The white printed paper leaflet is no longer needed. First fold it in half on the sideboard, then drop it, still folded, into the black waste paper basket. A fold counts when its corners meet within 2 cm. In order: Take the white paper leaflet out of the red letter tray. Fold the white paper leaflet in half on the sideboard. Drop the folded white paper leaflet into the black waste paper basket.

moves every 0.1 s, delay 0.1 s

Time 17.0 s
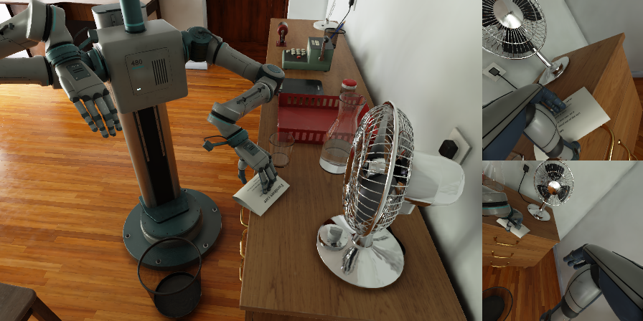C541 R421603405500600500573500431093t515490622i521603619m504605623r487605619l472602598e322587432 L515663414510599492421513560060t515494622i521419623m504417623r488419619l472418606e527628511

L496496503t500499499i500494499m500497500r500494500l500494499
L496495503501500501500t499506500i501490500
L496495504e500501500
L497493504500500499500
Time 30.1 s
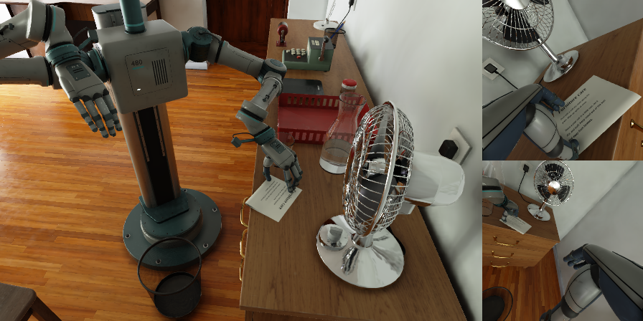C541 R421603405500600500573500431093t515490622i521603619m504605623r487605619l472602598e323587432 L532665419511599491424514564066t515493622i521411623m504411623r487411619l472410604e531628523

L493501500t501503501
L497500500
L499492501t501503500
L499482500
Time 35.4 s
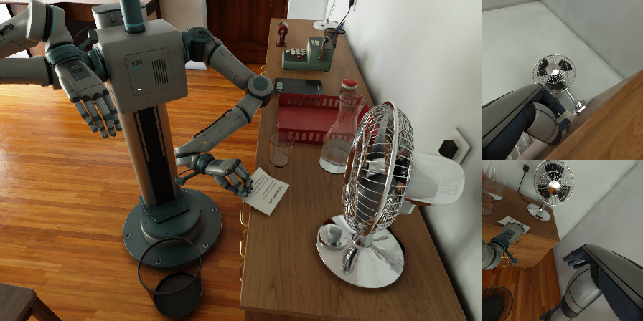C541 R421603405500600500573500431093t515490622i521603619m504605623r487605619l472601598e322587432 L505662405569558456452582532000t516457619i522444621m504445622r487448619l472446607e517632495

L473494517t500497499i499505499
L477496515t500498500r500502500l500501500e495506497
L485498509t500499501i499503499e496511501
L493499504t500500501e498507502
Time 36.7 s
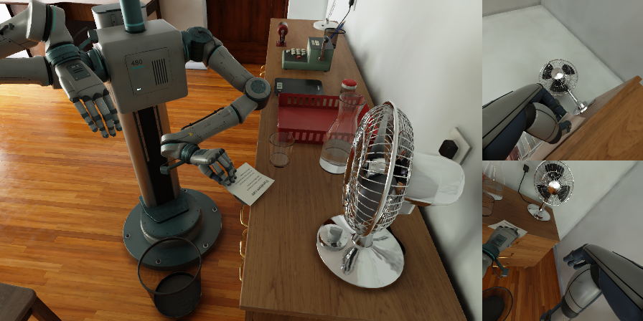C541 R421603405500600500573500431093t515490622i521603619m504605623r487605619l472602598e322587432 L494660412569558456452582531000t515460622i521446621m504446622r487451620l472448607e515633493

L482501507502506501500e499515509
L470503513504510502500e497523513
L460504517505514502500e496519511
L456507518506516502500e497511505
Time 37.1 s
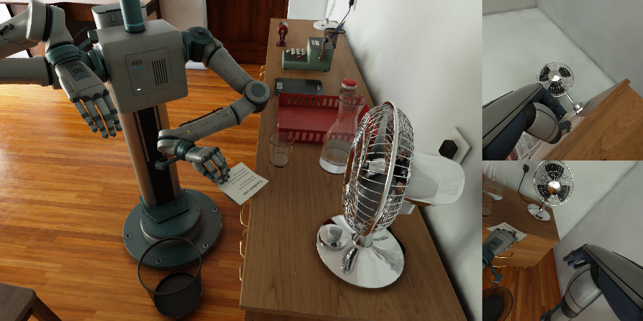C541 R421603405500600500573500431093t515490622i521603619m504605623r487605619l472602598e323587432 L487660415564560452454580538000t515460622i521446621m504446622r487451620l472449606e515639496

L456512516506517502500e497505501
L461521513506517502500
L466530511506517502500
L471537508506517503500
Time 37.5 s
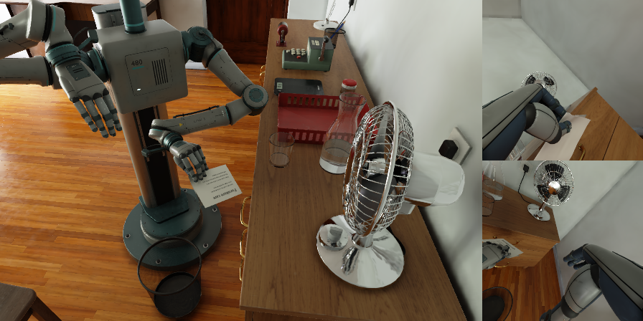C541 R421603405500600500573500431093t515490622i521603619m504605623r487605619l472602598e323587432 L468666421550566444463575556000t515460622i521446621m504446622r487451620l472449606e513642498

L475542506507517503500
L478544504506516502500
L479546504506516502500
L478547504506517503500
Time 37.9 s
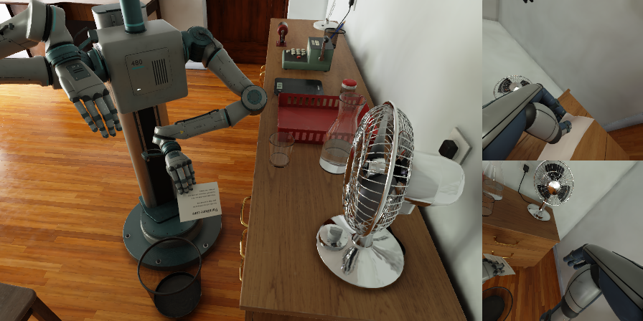C541 R421603405500600500573500431093t515490622i521603619m504605623r487605619l472602598e322587432 L456684424533573440476568570000t515460622i521446621m504446622r487451620l472449606e513643498

L479546503506517503500
L479545503507516503500e496506501
L479546503507516502500e494508500
L479546503506517502500e492507497
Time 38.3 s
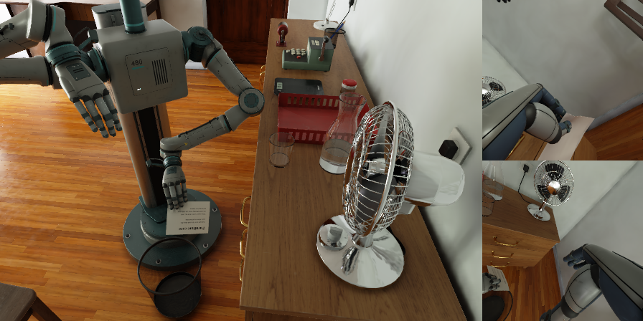C541 R421603405500600500573500431093t515490622i521603619m504605623r487605619l472602598e323587432 L446704425516580442492560580000t515460622i521446621m504446622r487451620l472449606e511645498

L479545502506517503500e490507496
L479546502506516503500e488508495
L479546502506516502500e485509493
L479547502506516502500e482511493
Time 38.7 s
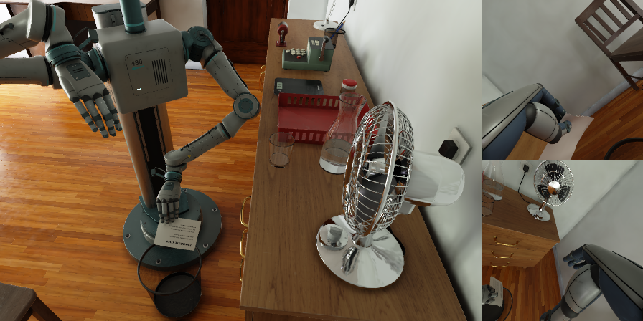C541 R421603405500600500573500431093t515490622i521603619m504605623r487605619l472602598e323587432 L436725427499585448510552585000t515460622i521446621m504446622r487451620l472449606e507649496

L481547501505515502500e479513494
L482547501504511502500e474518497
L484547501e467523501
L485549502e459526505
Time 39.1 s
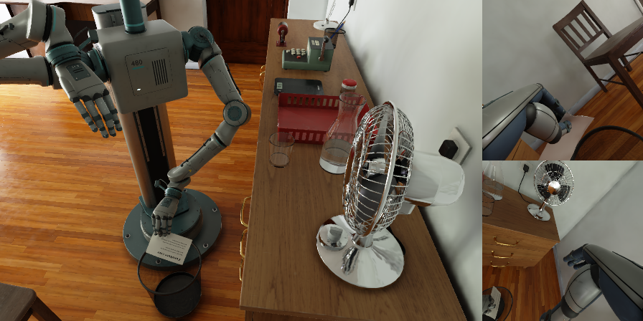C541 R421603405500600500573500431093t515490622i521603619m504605623r487605619l472602598e323587432 L427746428487589456527546585000t515460622i521446621m504446622r487451620l472449606e497655494

L486549501e452526508
L488545501500500500500e450523509
L491535501e454517510
L495523500
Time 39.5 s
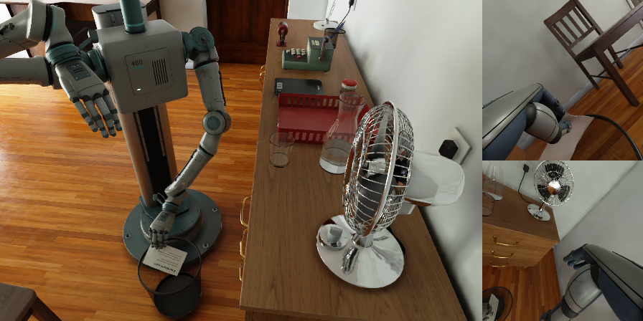C541 R421603405500600500573500431093t515490622i521603619m504605623r487605619l472602598e323587432 L421767429486589457528545585000t515460622i521446621m504446622r487451620l472449606e477666497

hold
L501502499
hold
hold
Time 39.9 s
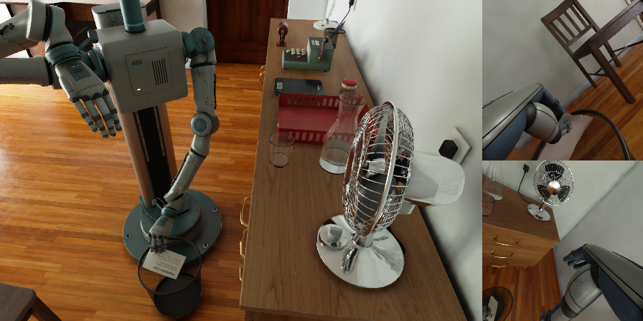C541 R421603405500600500573500431093t515490622i521603619m504605623r487605619l472601598e323587432 L419773429486589457528545585000t515460622i521446621m504446622r487451620l472449606e468669499

hold
hold
hold
Lt500505500i500495501m500495501r499494501l498495501
Lt500517501i501482503m500487501r499483502l497480502
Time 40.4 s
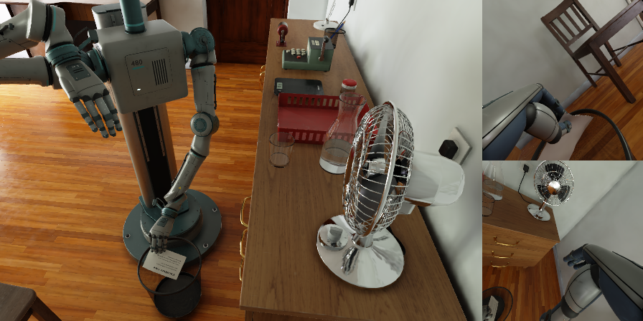C541 R421603405500600500573500431093t515490622i521603619m504605623r487605619l472601598e322587432 L420773429486589457528545585000t515460622i521446621m504446622r487451620l472449606e468669499

Lt500528501i500474503m500477501r499466501l499471500
Lt500525500i500480501m500475500r500467500l502472498
Lt500516499i500484499r501480498
Li500492499m500490499l502491498
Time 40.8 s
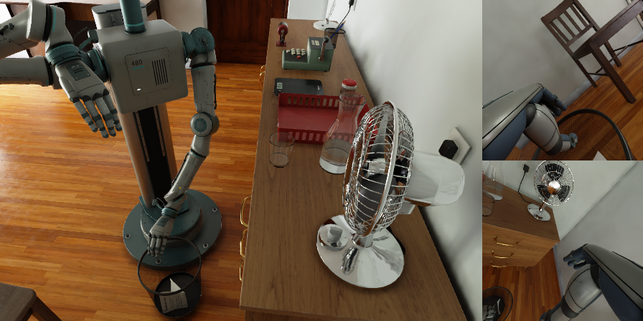C541 R421603405500600500573500431093t515490622i521603619m504605623r487605619l472601598e322587432 L420773429486589457528545585049t515486623i521422624m504421624r486418621l471420607e468669499

Lr501499498
hold
hold
hold
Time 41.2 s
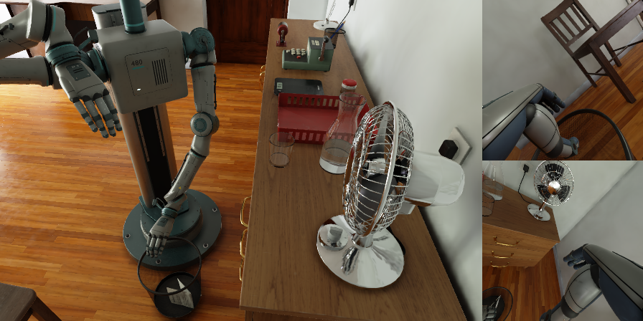C541 R421603405500600500573500431093t515490622i521603619m504605623r487605619l472602598e322587432 L420773429486589457528545585059t515490622i521415623m504415623r487415619l473414605e468669499

hold
hold
hold
hold
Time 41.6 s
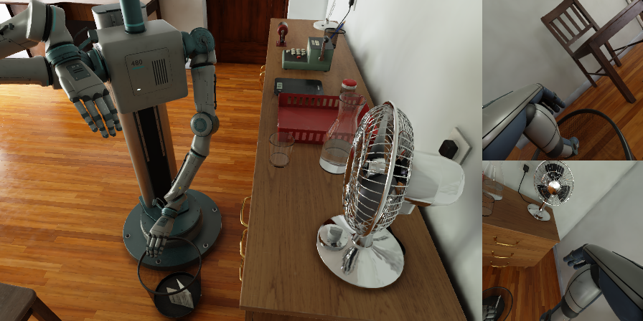C541 R421603405500600500573500431093t515490622i521603619m504605623r487605619l472602598e323587432 L420773429486589457528545585060t515490622i521415623m504415623r487415619l473414605e468669499

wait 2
L501491502502500499500
L501478503505500498500
L502465504508500498500
L502456505509501497500
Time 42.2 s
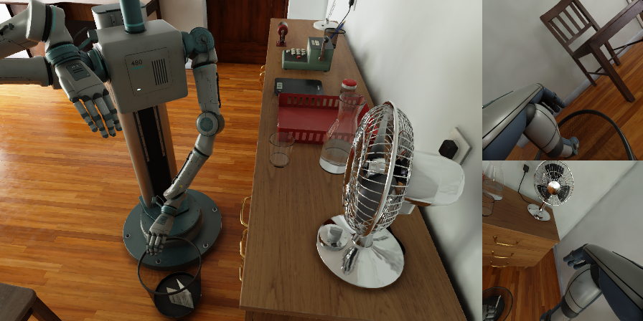C541 R421603405500600500573500431093t515490622i521603619m504605623r487605619l472602598e322587432 L420769430488591460528542586060t515490622i521415623m504415623r487415619l473414605e476667497

L502453505510501497500
L501453506511501497500
L501461506509501497500
L501471505507500497500e515476487
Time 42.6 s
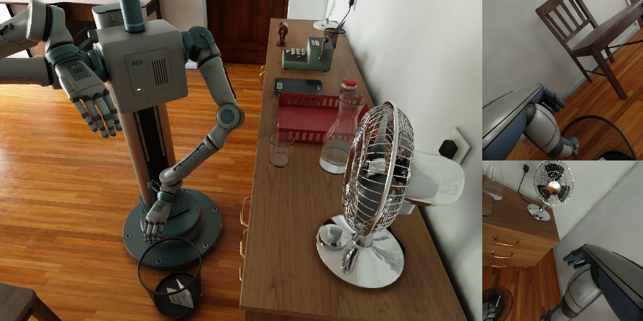C541 R421603405500600500573500431093t515490622i521603619m504605623r487605619l472602598e322587432 L421749432491596473530528591060t515490622i521415623m504415623r487415619l473414605e494654490

L501484503505500498500e508487494
L500493501e503494497
hold
hold
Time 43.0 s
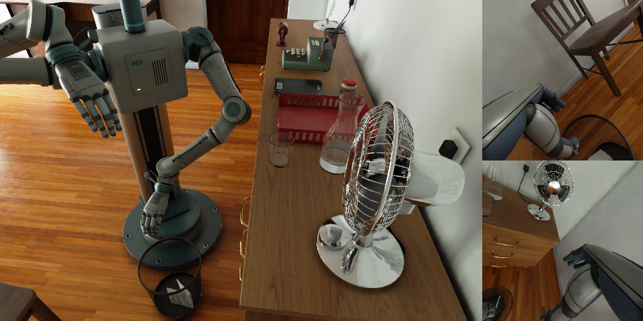C541 R421603405500600500573500431093t515490622i521603619m504605623r487605619l472601598e323587432 L421740434494598480530521593060t515490622i521415623m504415623r487415619l473414605e498647487

L507498492504503498500t500501500i500499500m500499500r500499500l500499500
L514496483509505496500
L517494478512506495500
L518493478514507494500
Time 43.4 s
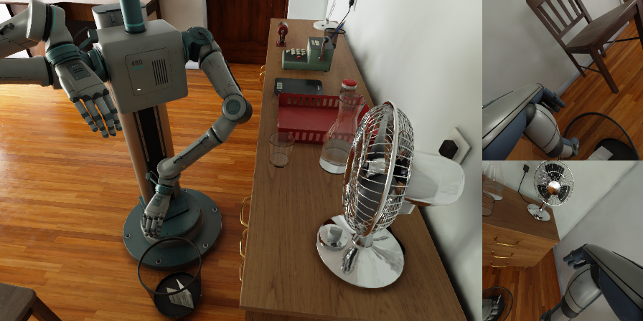C541 R421603405500600500573500431093t515490622i521603619m504605623r487605619l472602598e323587432 L424739431496599486534514593061t515490622i521415623m504414623r487414619l473413605e499642483

L518492477514507494500
L518492478513507494500
L517493481512506495500
L514494484510505496500
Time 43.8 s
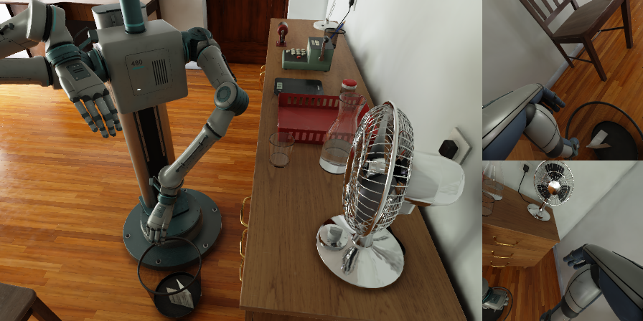C541 R421603405500600500573500431093t515490622i521603619m504605623r487605619l472602598e323587432 L432736422504600506544493589061t515491622i521414623m504414623r487414619l473413605e493625472

L508496489506502497500
hold
hold
L501500501
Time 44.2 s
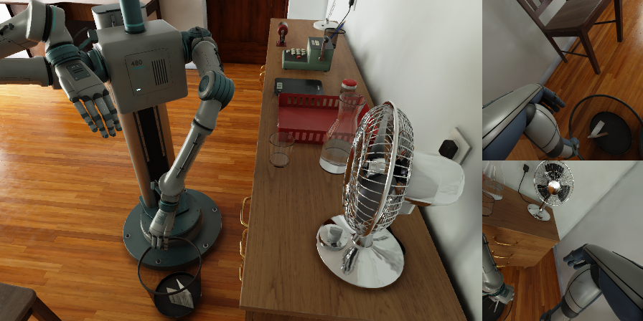C541 R421603405500600500573500431093t515490622i521603619m504605623r487605619l472602598e323587432 L436734417508599515548483586061t515491622i521414623m504414623r487414619l473413605e483615466

hold
R500502500 L500502500
R500506500e500506500 L500506500e501507501
R500510500e500511500 L500510500e502512501
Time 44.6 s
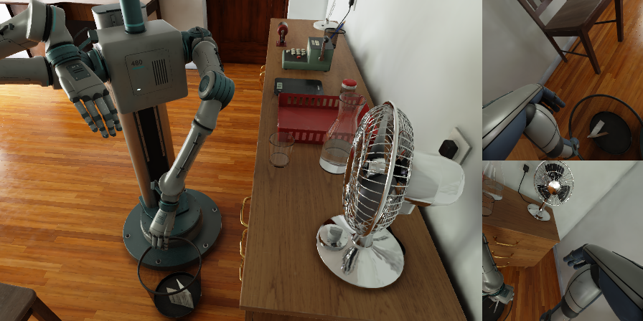C541 R421603405500600500573500431093t515490622i521603619m504605623r487605619l472602598e322588432 L436735417508599515547483586061t515491622i521414623m504414623r487414619l473413605e483616466

R500513500e500514500 L500514500e501514500
R500517500e500517500 L499517500e500517500
R500521500e500520500 L499520500e500521500
R500524500e499523500 L500524500e500524500
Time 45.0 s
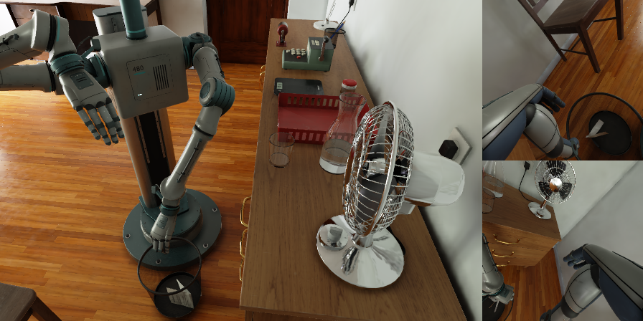C541 R421609405500600500573500431093t515490622i521603619m504605623r487605619l472602598e322593432 L436741417508599515547483587061t515491622i521414623m504414623r487414619l473413605e483621466

R500526499e499524500 L500526500e499525500
R500525500e499523500 L500525500e499524500
R500521500e500521500 L500521500e500521500
R500520500e500521500 L500521500e501521500
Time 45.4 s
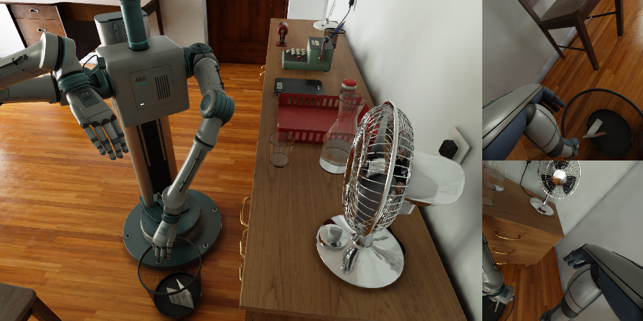C541 R421620405500600500573500431093t515490622i521603619m504605623r487605619l472602598e322603432 L436751417508599515547483587061t515491622i521414623m504414623r487414619l473413605e483632466

R500522500e500522500 L500522500e500522500
R500521500e500521500 L501521500e500520500
R500521500e500521500 L500521500e500521500
R500521500e500521500 L500521500e500522500
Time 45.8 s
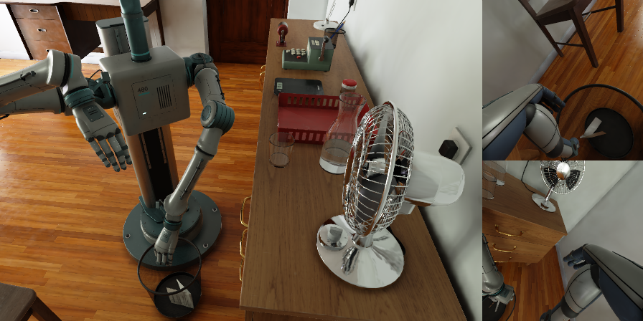C541 R421629405500600500573500431093t515490622i521603619m504605623r487605619l472601598e322612432 L436761417508599515547483587061t515491622i521414623m504414623r487414619l473413605e483641466

R500521500e500521500 L500521500e500521500
R500521500e500522500 L500521500e500521500
R500521500e500522500 L500521500e501521500
R500521500e500521500 L500521500e501521500
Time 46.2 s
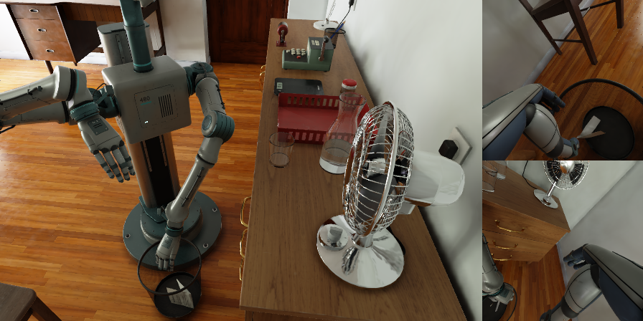C541 R421638405500600500573500431093t515490622i521603619m504605623r487605619l472602598e322622432 L436770417508599515547483587061t515491622i521414623m504414623r487414619l473413605e483651466

R500522500e500522500 L500522500e500522500
R500523500e500522500 L500523500e500523500
R500521500e500522500 L500521500e500521500
R500521500e500521500 L500521500e500521500
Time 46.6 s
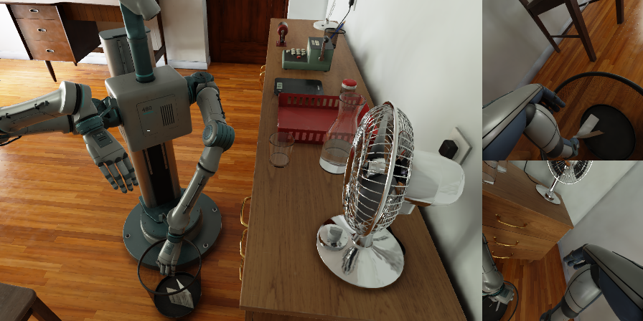C541 R421648405500600500573500431093t515490622i521603619m504605623r487605619l472601598e322631432 L436780417508599515547483587061t515491622i521414623m504414623r487414619l473413605e483660466

R500520500e500520500 L500520500e500520500
R500520500e500520500 L500520500e500520500
R500521500e500521500 L500521500e500521500
R500521500e500521500 L500521500e500521500
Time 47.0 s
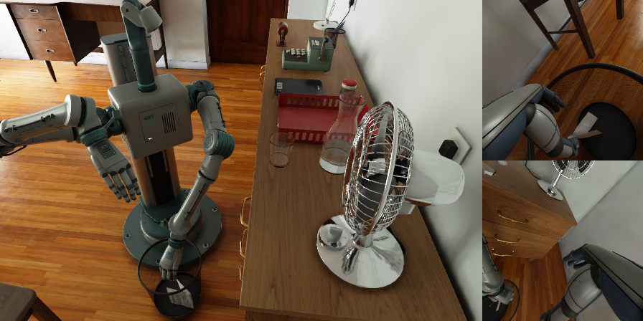C541 R421658405500600500573500431093t515490622i521603619m504605623r487605619l472601598e322642432 L436789417508599515547483587061t515491622i521414623m504414623r487414619l473413605e483671466

R500521500e500521500 L500521500e500521500
R500520500e500520500 L500520500e500520500
R500520500e500520500 L500520500e500520500
R500520500e500520500 L500520500e500520500
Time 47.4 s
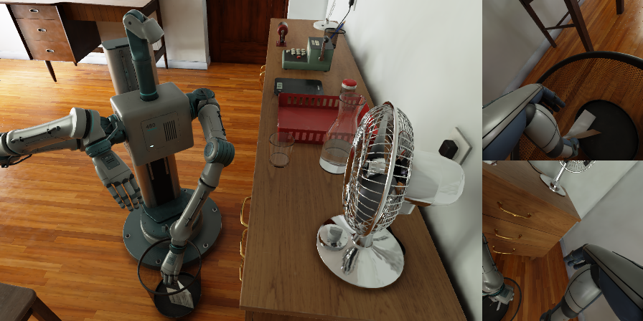C541 R421666405500600500573500431093t515490622i521603619m504605623r487605619l472602598e322649432 L436797417508599515547483587061t515491622i521414623m504414623r487414619l473413605e483678466

R500520500e500520500 L500520500e500520500
R500519500e500520500 L500520500e501520500
R500518500e500520500 L500518500e501519500
R500516500e501518500 L500516500e501516500
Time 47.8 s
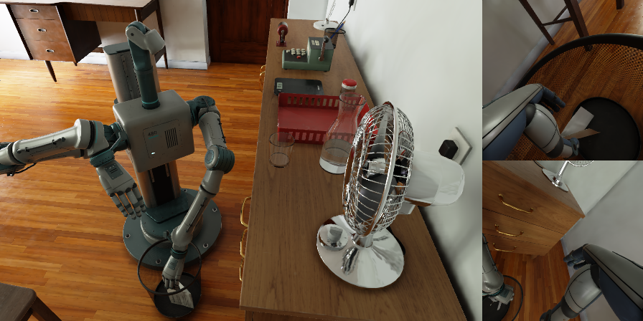C541 R421674405500600500573500431093t515490622i521603619m504605623r487605619l472601598e322658432 L436806417508599515547483587061t515491622i521414623m504414623r487414619l473413605e483687466

R500512500e501514500 L500512500e501512500
R500508500e500509500 L500508500e501508500
L500504500e500504500
R500502500 Le500501500
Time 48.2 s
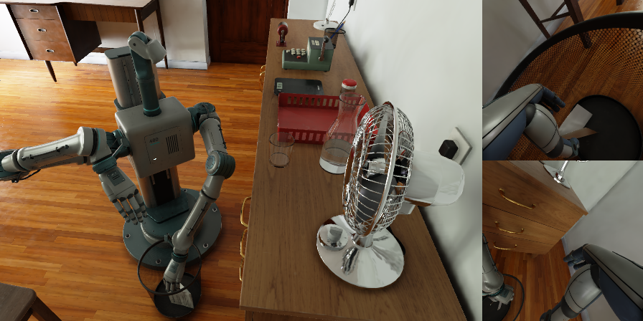C541 R421680405500600500573500431093t515490622i521603619m504605623r487605619l472602598e323664432 L436811417508599515547483587061t515491622i521414623m504414623r487414619l473413605e483692466

hold
hold
hold
L501509498
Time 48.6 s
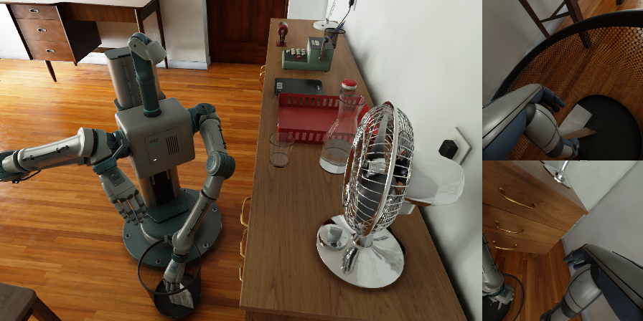C541 R421680405500600500573500431093t515490622i521603619m504605623r487605619l472601598e323664432 L436812417508599515547483587061t515491622i521414623m504414623r487414619l473413605e483693466

L501517497500501501500
L501520497
L501519497499500501500
L501520498
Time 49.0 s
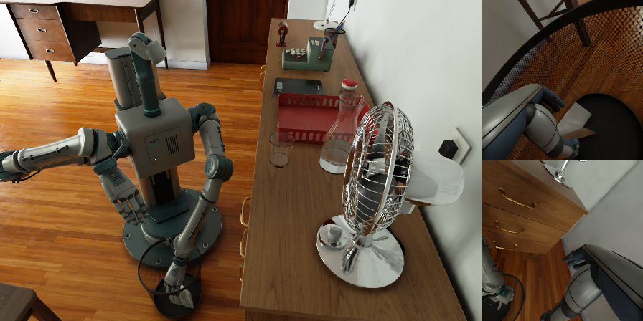C541 R421680405500600500573500431093t515490622i521603619m504605623r487605619l472601598e323664432 L437817416508599515548483586061t515491622i521414623m504414623r487414619l473413605e481697466

L501520499
L499519500
L499518500
L499510499
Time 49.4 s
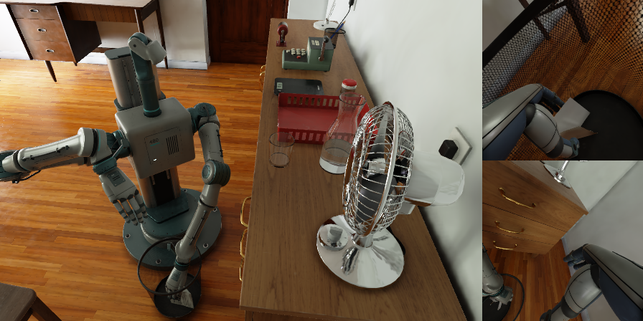C541 R421680405500600500573500431093t515490622i521603619m504605623r487605619l472602598e323664432 L437827416507599514548484586061t515491622i521414623m504414623r487414619l473413605e477707468

L500504499
hold
hold
Lt500493500i500507500m500506500r500507500l500505501
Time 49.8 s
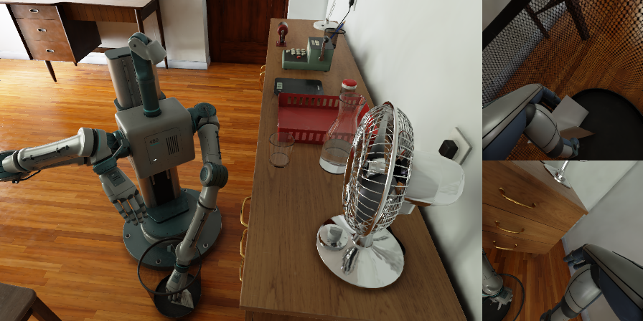C541 R421680405500600500573500431093t515490622i521603619m504605623r487605619l472602598e323664432 L437829416507599514548484586061t515491622i521414623m504414623r487414619l473413605e477707468

Lt500487500i500513500m500512500r500513500l500511503
Li500513500m500512500r500513500
Li500512500m500512500r500512500l500508502
Li500512500m500512500r500511500l500512501
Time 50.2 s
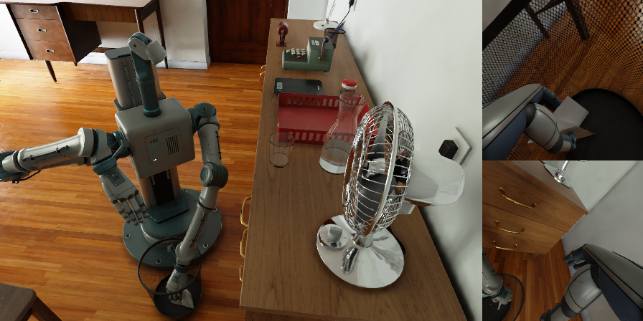C541 R421680405500600500573500431093t515490622i521603619m504605623r487605619l472602598e323665432 L437829416507599514548484586038t515479622i521427623m504425623r487426619l472423607e477707468

Lt500498500i500512499m500512500r500511500l500512500
Lt500497500i500511499m500512500r500511500l500510500
Lt500489500i500505499m500505500r500504500l500507500
Lt500488500m500505500r500504500l500505500
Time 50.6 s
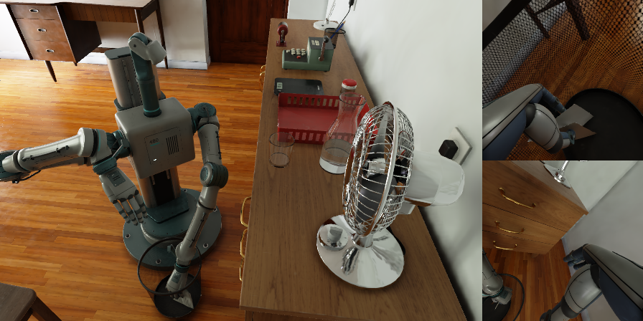C541 R421680405500600500573500431093t515490622i521603619m504605623r487605619l472601598e323665432 L437829416507599514548484586019t515475622i521441622m504440623r487440619l472436608e477707468

Lt500488500i500502500
Lt500494498i500505499m500505499r500509500l500508499
Lt501489495i499510497m500507498r500509500l500509499
Lt502486493i499511496m501509498r500509500l500509499
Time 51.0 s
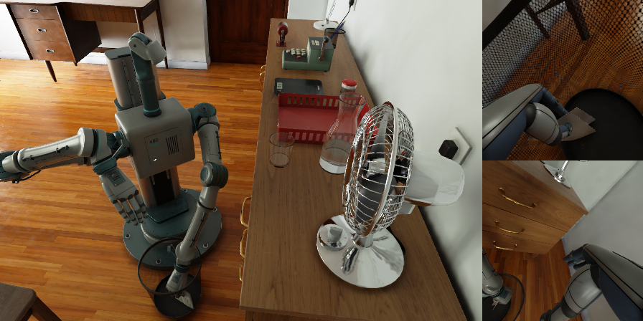C541 R421680405500600500573500431093t515490622i521603619m504605623r487605619l472602598e323665432 L437829416507599514548484586004t515463622i521444621m504444623r487445619l472443608e477707468

Lt501491496i499507498m501506499
L499499501t501495498i500505499m500502500
L496497502498500501500t500496499i500504499
L493493500496500501500t500497500m500501500r500501500l500501500e520508509
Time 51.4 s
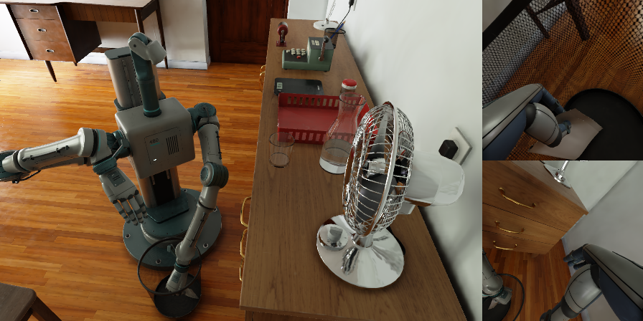C541 R421680405500600500573500431093t515490622i521603619m504605623r487605619l472601598e323665432 L436828416507599513548485586000t516460620i521447620m504449622r487452619l472449606e479708469

L490493497495500502500t500499500i500503499
L488496496494500503500t500500501i500502499
L487499495494500504500t500501500
L487500495494499504500m500501500
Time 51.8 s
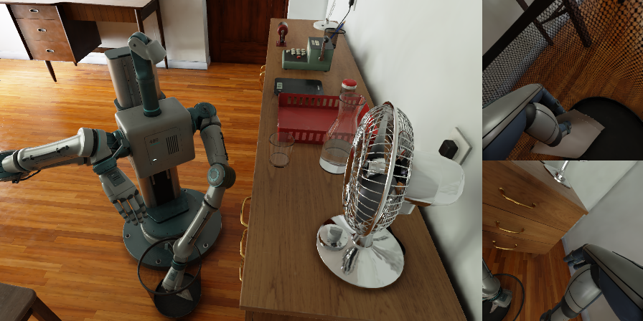C541 R421680405500600500573500431093t515490622i521603619m504605623r487605619l472602598e323664432 L432826415504600506548493587000t515461621i521448620m504449622r487452619l472450606e483712472

L487500495494499504500
L488501495494500503500t500500501
L489503495494500503500t500500501
L492506497495500503500
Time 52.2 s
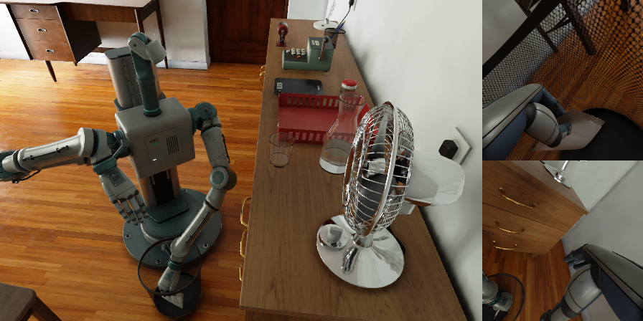C541 R421680405500600500573500431093t515490622i521603619m504605623r487605619l472602598e323664432 L426826412499600497548503587000t515463621i521449620m504450623r487452619l472450606e485719476

L497505498497500502500m500501500
hold
hold
hold
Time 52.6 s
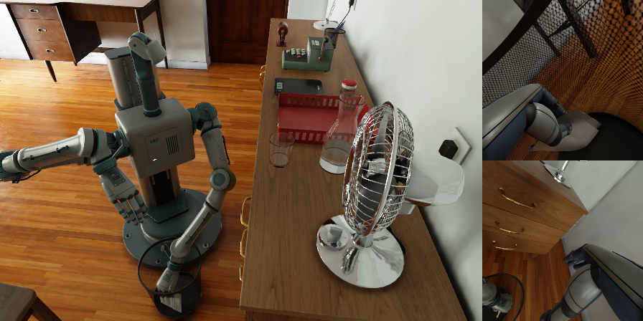C541 R421680405500600500573500431093t515490622i521603619m504605623r487605619l472601598e323664432 L425828411497600494548507587000t515463622i521449620m504451623r487452619l472450606e484724479

hold
L501502501501500500500
L502503502502500499500t500502500i500496501m499496501r500495501l499495501
L502503502503500498500t500507500i500488502m499486501r500487501l499488502
L502504504503500498500t500510500i500483503m500483500r500482500l499484502
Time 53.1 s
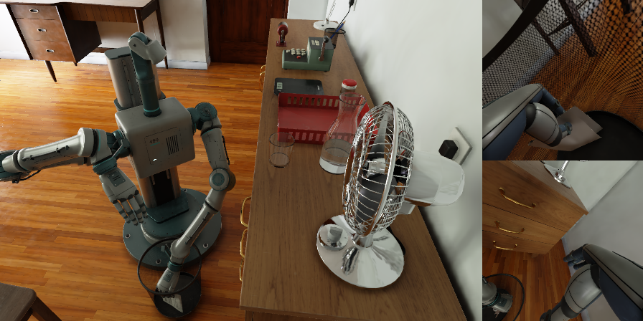C541 R421680405500600500573500431093t515490622i521603619m504605623r487605619l472602598e323664432 L426829412498600496548505587001t515464622i521447621m504449623r487450620l472448607e484724478

L503503506506500497500t500509500i500486502m500488500r500484499l500483501
L505502509508500496500m501492499l501489500
L506502510509500495500m500496500r500494500
L507503511509500494500l501497500e485480486
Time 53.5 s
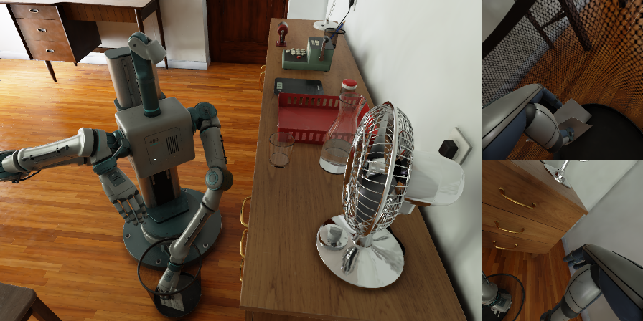C541 R421680405500600500573500431093t515490622i521603619m504605623r487605619l472602598e323664432 L428830416503600507548493587027t515473622i521431623m504432623r487432619l472430608e479716473

L507502510510500494500l500499500e484482488
L507502510510500495500e485486491
L507502509509500495500e487491493
L506502510509500495500e493497497
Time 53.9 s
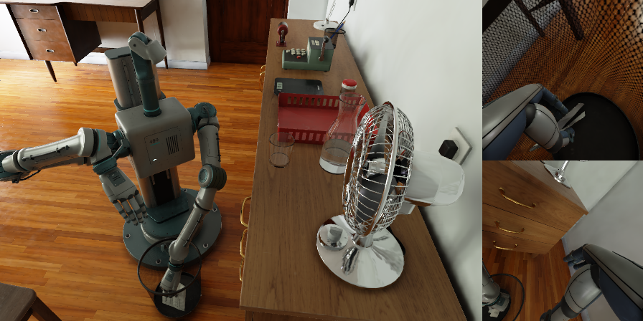C541 R421680405500600500573500431093t515490622i521603619m504605623r487605619l472602598e323664432 L431831420510598518547479586028t515474622i521431623m504431623r487430620l472428608e475711469

L506502510510500495500e499502501
L507501510510500495500e504506503
L507499510509500495500e505503502
L507495509507500496500e506499500
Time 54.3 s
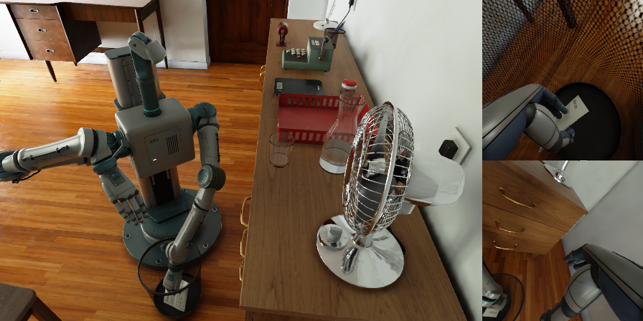C541 R421680405500600500573500431093t515490622i521603619m504605623r487605619l472602598e323664432 L434832424517593532544464582028t515474622i521431623m504431623r487430620l472428608e474712469

L506491507505501497500e508495500
L505487504503501498500
L502477500
L499466498499500501500
